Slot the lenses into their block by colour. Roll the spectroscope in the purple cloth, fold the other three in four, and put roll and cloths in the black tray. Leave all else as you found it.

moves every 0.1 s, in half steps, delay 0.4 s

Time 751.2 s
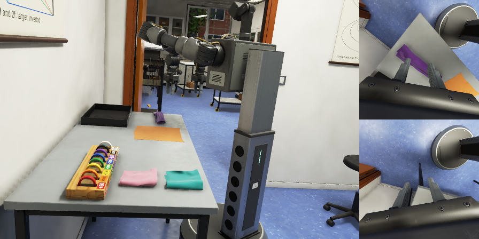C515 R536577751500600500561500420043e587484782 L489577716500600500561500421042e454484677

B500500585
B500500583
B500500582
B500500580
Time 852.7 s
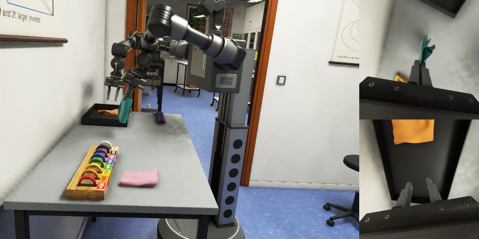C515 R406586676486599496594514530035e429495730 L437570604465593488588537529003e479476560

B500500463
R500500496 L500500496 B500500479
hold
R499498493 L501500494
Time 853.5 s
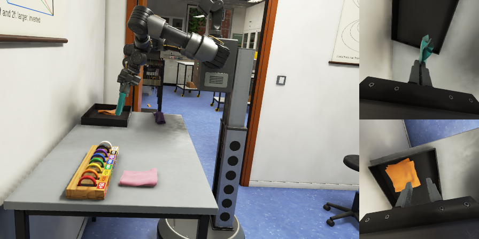C515 R415586714486599499599514506035e454496763 L427570636463593497593537506003e455476586

hold
hold
hold
hold
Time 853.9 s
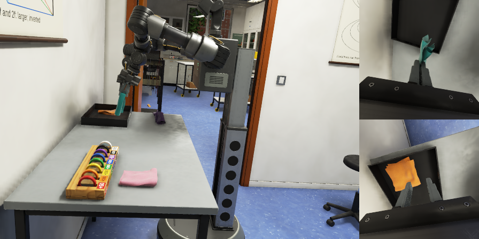C515 R415586713486599499599514506035e453496763 L427570636463593497593537506003e455476585

hold
hold
hold
hold
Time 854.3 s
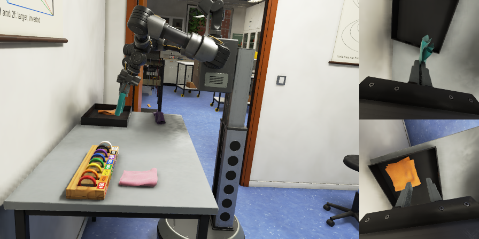C515 R415586713486599499599514506035e453496763 L427570635463593497593537507003e455476585

hold
R503500499500500500503 L499500502
R505498498 L496500505
R508498497 L493500506
R509496495501498498500 L492500508
R509496495 L492500508
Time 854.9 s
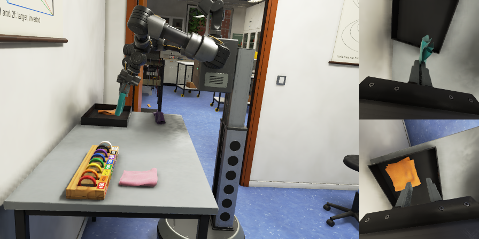C515 R415586713486599499599514506035e453496763 L427570635463593497593537507003e455476585

R509498495 L492500508499500502500
R509498495 L492500508
R510496496 L492500508
R510496496499498497500 L492500508
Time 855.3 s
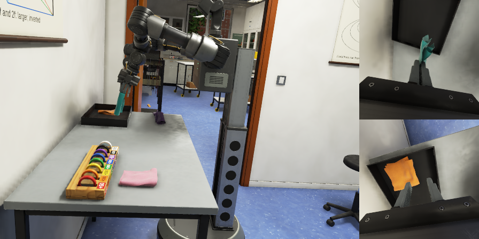C515 R417586713486599499599514507038e453495762 L426571637463593497593537506003e455476586

R509498495 L491500507502500501500
R509498495 L491500507
R509498493 L491500507
R509498495500498500500 L492500508499500502500
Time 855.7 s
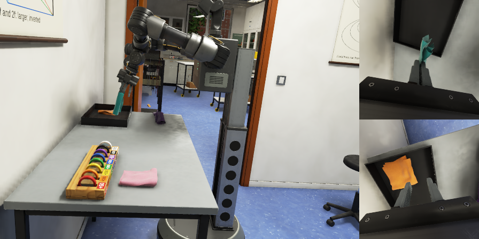C515 R419585712487599499599513507038e453495762 L424571638462592497592538506003e454476588

R510498496 L492498508
R510496496501498498500 L491498507
R510496496 L491500507
R509498495501500498503 L491502507
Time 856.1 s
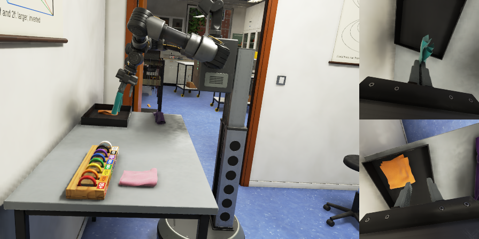C515 R420585710488599499599512508038e453495762 L422571640462592497592538507003e454477589

R509498495 L491500505499498502500
R510498496500498500500 L491500505
R510498496500498500500 L491500507
R510498496 L491500507
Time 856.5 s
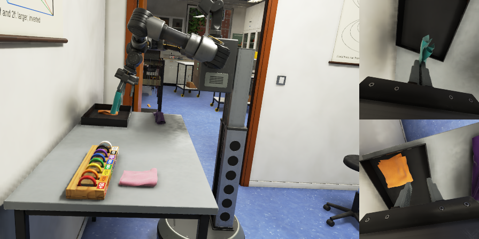C515 R423584709488599499599512509038e453494762 L420571642461592497592539507003e454478591

R509496493 L491500507
R509496493501498498500e499488493 L491500507
R509498493e499486493 L491500505
R510498496e500490496 L491500505501500503500
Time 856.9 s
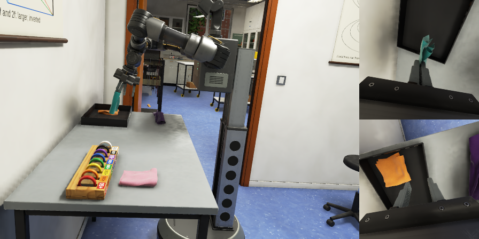C515 R425584709489599499599511510041e453494762 L418571643461592496591540507003e454478593

R510498496 L491500505
R510498496499498497500 L491500505
R510498496 L490500504
R510498496 L489502506
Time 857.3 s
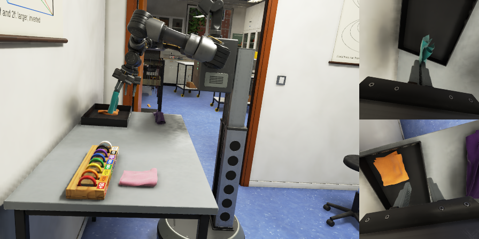C515 R427583707490599499599510511041e453492760 L416571644460592496591540507003e453479595

R511498494 L489502506499500502500
R511498494501498498500 L491500505
R510498496501498498503 L491500505
R510498496 L491500505
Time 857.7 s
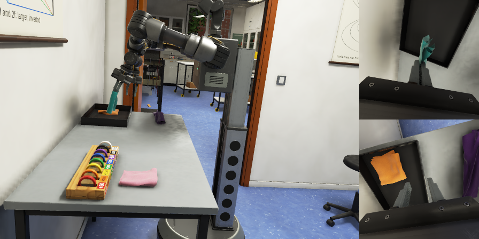C515 R429583706491600499599509512041e453492760 L414571646460591497591541508003e453479595

R511498494 L490500504
R511498494 L488500503
R511498494501498498500 L490500502
R510498496 L490500502499500502500
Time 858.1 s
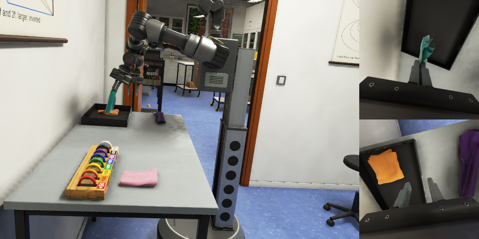C515 R431582705492600499599508513041e453491760 L412571647459591496591541508003e453480597

R511498494e500490496 L490500502
R511500494e500488496 L490502502
R510500496501498498503e500488496 L490500502
R510498496 L490500502501500503500
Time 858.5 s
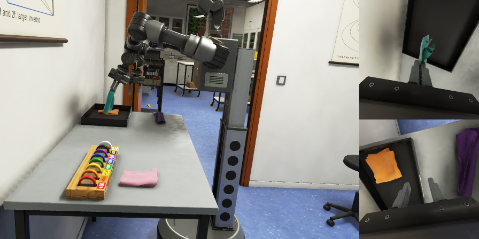C515 R433582704492600499599508513044e453491759 L409571648459591496591541508003e453481598

R510498496 L490500504
R509498493 L488500502
R509500493 L488502502
R510500496499498497500 L488502502
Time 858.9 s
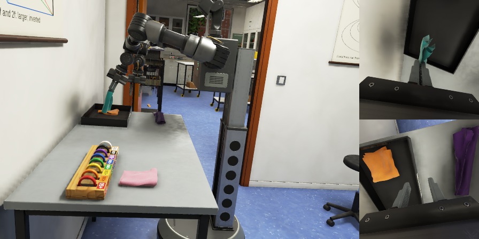C515 R436582703493600499599507514044e452489758 L407572648458591496590542508003e453482599

R510498496 L490500502
R510498496 L490500502499500502500
R510498496 L488502502
R510500496 L488502502
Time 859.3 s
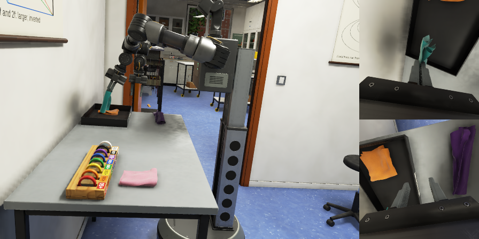C515 R438582702493600499599507514047e452489757 L405572649457590496590543508003e453483600

R509500495 L488500502
R509500495501498498500 L488500502
R509498495 L488500502501500503500
R510498496 L490502502e501498509
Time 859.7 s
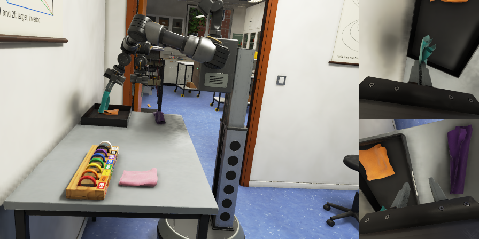C515 R440581701494600499599506515047e452489757 L402572649457590496590543507003e453483601

R510498496 L489502500
R509498495 L488500502
R509500495501498498500 L488500502
R509500495 L488500502499500502500
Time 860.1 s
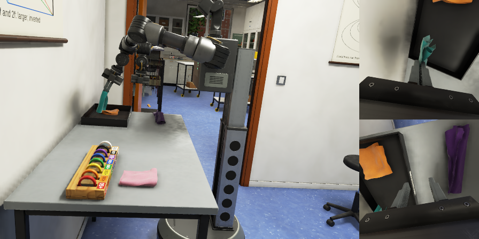C515 R442581700495600499599505516047e452489756 L400573650456590496590544508003e452484602

R510500496500500500503 L489502500
R510498496500500500500 L491502501
R510498496 L488500502
R509498495 L488500502
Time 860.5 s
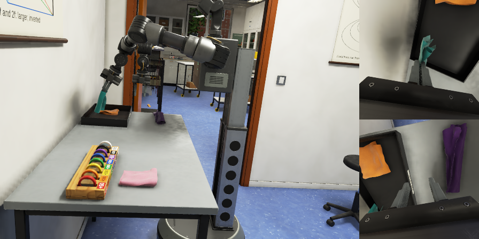C515 R444581699495600499598505517047e451488755 L397573650456590496589544508003e453484604

R509500495501498498500 L488502502499500502500
R510500496 L488502502
R510500496 L490502502
R510498496 L491502501
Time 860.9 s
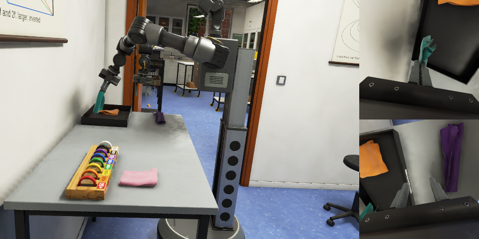C515 R446581698496600500598504517050e451488754 L395573650455589496589545508003e452485605

R510498496 L489502500
R509500495 L488502502
R509500495499498497500 L488502502499500502500
R510500496 L489502500
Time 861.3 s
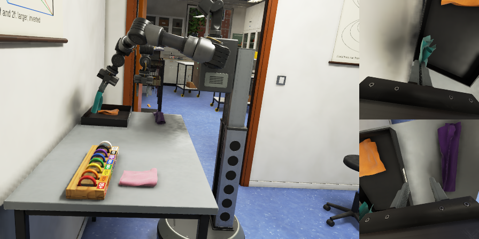C515 R448581697497600500598503518050e451488753 L392574651455589496589546508003e452486606

R512500497 L489502500
R513498495 L490502502
R511498494 L491502501501500503500
R509500495501500498500 L489502500
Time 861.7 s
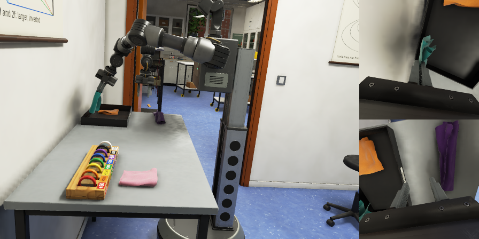C515 R450581696497600500598503518050e451488752 L390574651454589496588546508003e452488608

R510500496501498498500 L489504500
R511498494501498498503 L490504502
R511498494 L491502501499500502500
R511500494 L494502499
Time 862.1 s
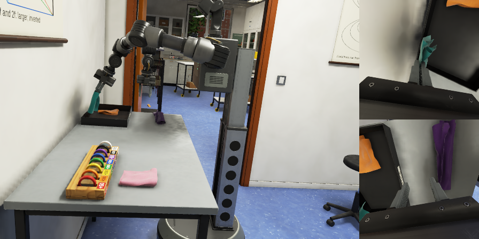C515 R452581695498600499598503519050e450488751 L387575651453588496588547508003e452489609

R510500496 L494502499
R510500496500498500500 L494502499
R511500494 L495502502
R511500494499498497500 L495502502499500502500
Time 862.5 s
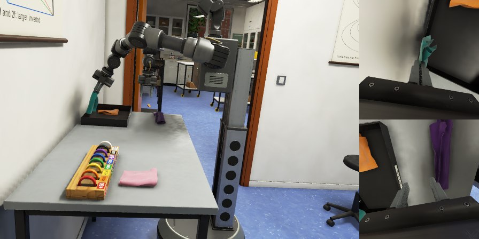C515 R454581694499600500598501520053e450488749 L385576651453588496588547508003e452490610

R510498496 L496502500
R510500496 L496504498
R511500494 L496504498
R511500494 L498504499
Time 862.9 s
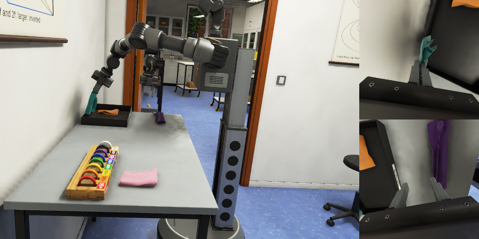C515 R457581693499600500598501520053e449488748 L384576651452588496588548508003e452491610

R510500496500498500500 L497504501
R512500497 L497504501
R512500497 L497504501
R510500496500500500504 L498504499
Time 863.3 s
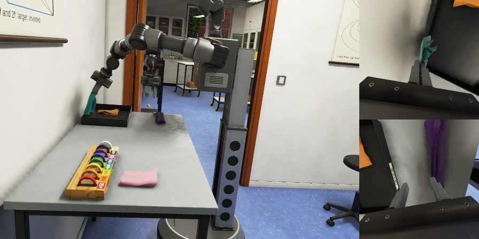C515 R459581692500600499598500521053e449488747 L383577651452588495587548508003e452492611

R511500494 L498506499501500503500
R511500494500498500500 L498506499
R511500494 L498504499
R510498496 L498504499
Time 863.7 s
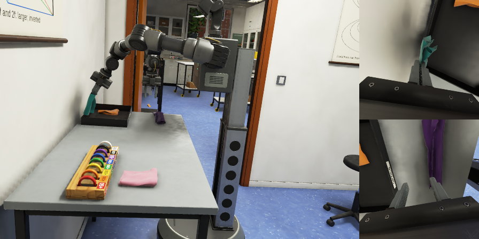C515 R461581691500600499598500522053e449488745 L382578652452588495587548508003e452493612

R510498496e500492489 L498506499
R510500496500498500500 L498506499
R511500494 L498506499
R511500494 L498506499
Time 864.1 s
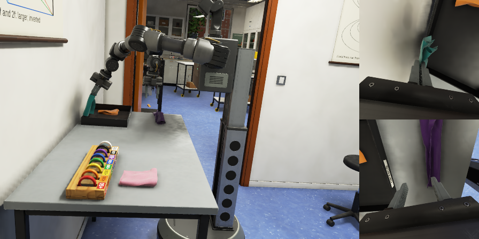C515 R464581690500600499597500523057e448488743 L382579651451587496587549508003e452494611

R510500496 L500506500
R510500496500498500500 L500506500
R510500496 L498506499e497514497
R510500496500498500504 L498506499
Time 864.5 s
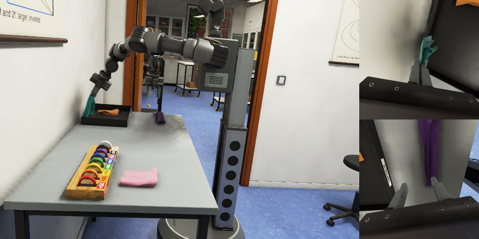C515 R466581689500600499597500524057e448487741 L381581651451587496587549508003e452496612

R511500494 L498506499499500502500
R511500494 L500508500
R510498496 L500508500
R510498496500498500500e501492487 L500508500
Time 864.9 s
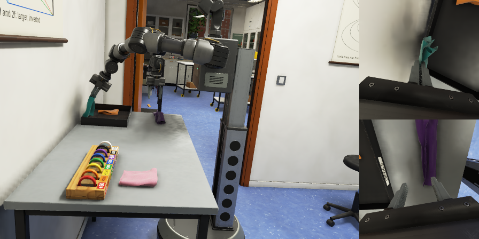C515 R468581688500600499597500525057e448487739 L381582651451587496587549508003e452497612

R511500494e501488483 L500508500
R509500495e502488486
R505500498
L500500500
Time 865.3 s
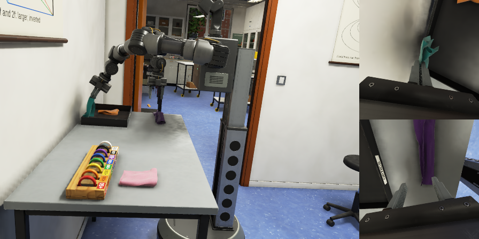C515 R470581687500600499597500525061e447487737 L381584651450587495586550508003e451499612

hold
hold
hold
hold
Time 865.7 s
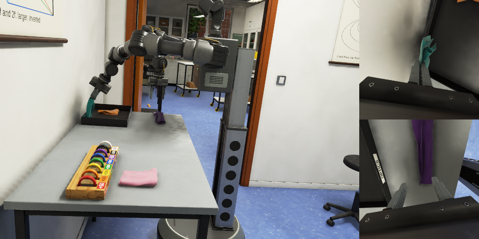C515 R472581686500600500597501526061e447485734 L381585651450587495586550508003e451500612

L501504498
L499508497
L498510495
L500510496
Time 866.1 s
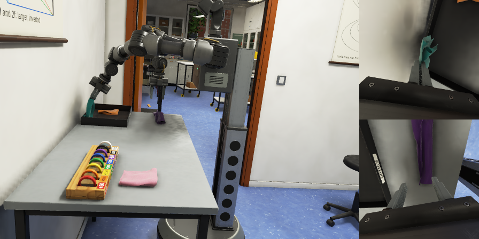C515 R472581686500600499597500526061e447485734 L380585651450587495586550508003e451500612

L502512496
L501512498
L501510498
L502508501e498516495
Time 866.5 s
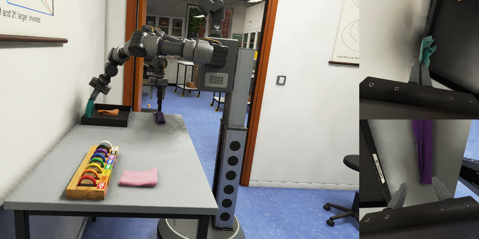C515 R472581686500600499597500526061e447485734 L380586651450587495586550508003e451501611

L506510501
L509510499
L509506499
L508504501
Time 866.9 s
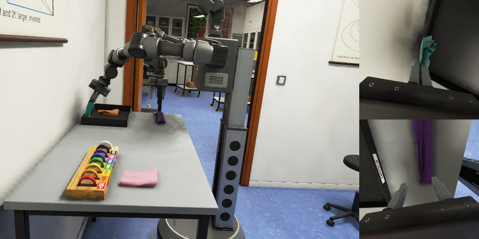C515 R472581686500600499597500526061e447485734 L380589650450587495586550508003e451503611

L510506502
L511506500
L509506499
L509506499
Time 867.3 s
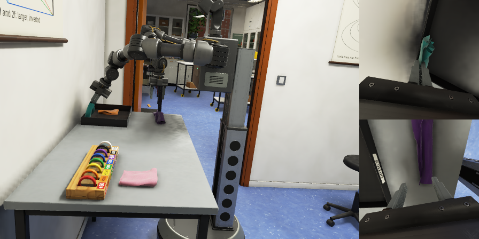C515 R472581686500600499597500526061e447485734 L382591650450587495586550508003e451505610

L511506500
L510506502
L510506502
L510508502
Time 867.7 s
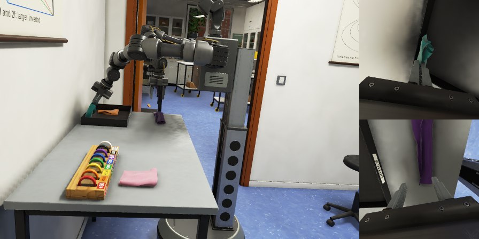C515 R472581686500600499597500526061e447485734 L384592650450587495586550508003e451505609

L508508501
L508508501
L509506499
L509506499
